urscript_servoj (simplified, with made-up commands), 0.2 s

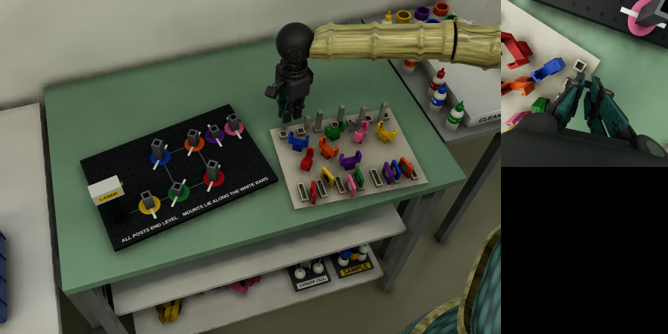R joints 110 37 71 94 106 83 -34, 797 -149 873, 0 0 -100, 100 -4 0, 11. Torso joints 459. Camera 82 354 1849, 51 -27 -81, -49 -87 -1
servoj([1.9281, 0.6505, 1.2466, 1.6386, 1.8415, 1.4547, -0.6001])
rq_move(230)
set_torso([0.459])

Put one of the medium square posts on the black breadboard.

servoj([1.9580, 0.6393, 1.2588, 1.6254, 1.8689, 1.4847, -0.6016])
rq_move(236)
